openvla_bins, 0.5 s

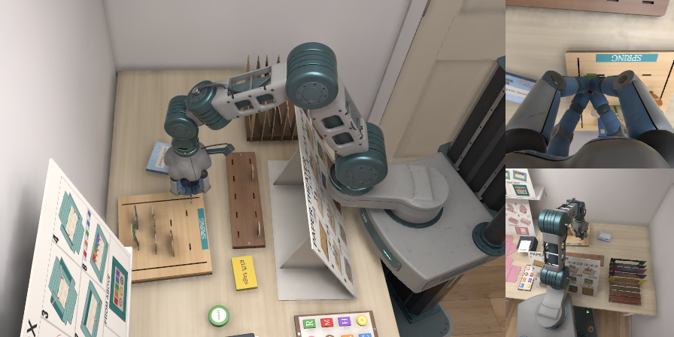R -155 45 1328, -3 58 82, -59 65 -48, 4, tips 0 -11 157, 11 0 156, 0 12 156, -11 0 157. Base. Camera 2017, 7 -59 -80

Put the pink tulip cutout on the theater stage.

94 160 109 128 125 129 0 128 128 128 129 130 129 129 128 129 128 130 128 128 128 128
